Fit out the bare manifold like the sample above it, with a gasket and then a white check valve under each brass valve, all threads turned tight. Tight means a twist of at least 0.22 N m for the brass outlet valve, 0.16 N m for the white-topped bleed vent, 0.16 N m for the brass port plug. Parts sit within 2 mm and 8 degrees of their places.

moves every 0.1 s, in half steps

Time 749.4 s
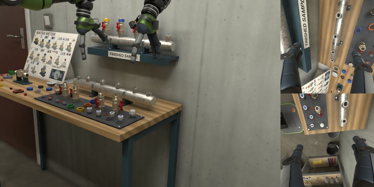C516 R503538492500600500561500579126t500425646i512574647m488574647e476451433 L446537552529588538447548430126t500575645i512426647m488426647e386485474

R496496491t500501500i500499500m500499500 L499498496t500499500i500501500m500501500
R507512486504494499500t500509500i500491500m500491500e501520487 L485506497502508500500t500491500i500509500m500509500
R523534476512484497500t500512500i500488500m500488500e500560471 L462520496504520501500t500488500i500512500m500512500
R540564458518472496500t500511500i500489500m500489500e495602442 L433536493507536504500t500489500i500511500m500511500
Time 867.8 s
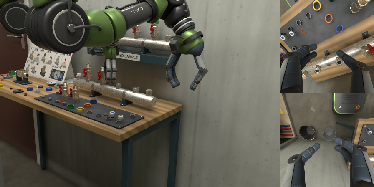C516 R531548436500600500416500554037t500472646i512527647m488527647e455509387 L465568525498600492472507596048t500532645i512467646m488467646e396507473

L493522432486564501500t500503500i500499500m500499500
L493522432486564501500
L493522432485564499500
L491522432485564499500
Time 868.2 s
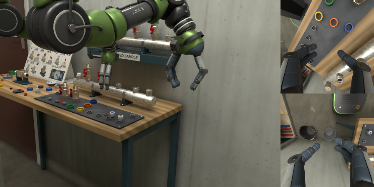C516 R531548437499600500416500554037t500472646i512527647m488527647e456509387 L464572514493599485510516598054t500536645i512465646m488465646e389508468

L490522430485564499500
L490520430487564499500
L492522430485564499500
L493522432485562499500
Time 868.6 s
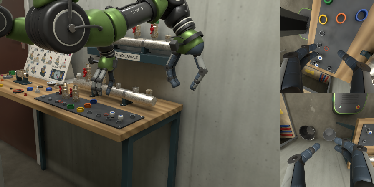C516 R531548436500600500416500554037t500472646i512527647m488527647e456509387 L462576502486597481546523586054t500536645i512465646m488465646e383509465

L493522434485558499500
L492520436490542500500
L493518444494524499500
L495510462498510498500
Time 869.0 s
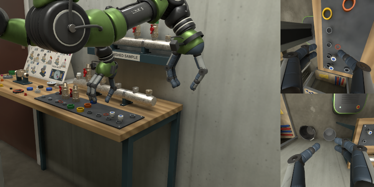C516 R531548436499600500416500554037t500472646i512527647m488527647e456509387 L461579491481596480565528571054t500536645i512465646m488465646e379509463

L496504481
hold
hold
hold
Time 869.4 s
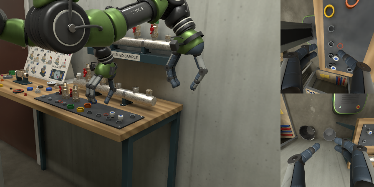C516 R531548436499600500416500554037t500472646i512527647m488527647e456509387 L461579490481596480565528571054t500536645i512465646m488465646e378509462

L500518498
L500534498
L498546498
L498546498
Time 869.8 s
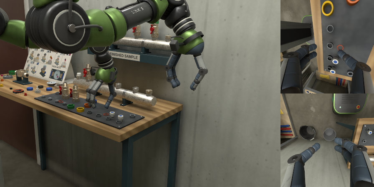C516 R531548436500600500416500554037t500472646i512527647m488527647e456509387 L461585490481596479565528571054t500536645i512465646m488465646e379509463

L498542498
L498534498
L498522500
hold
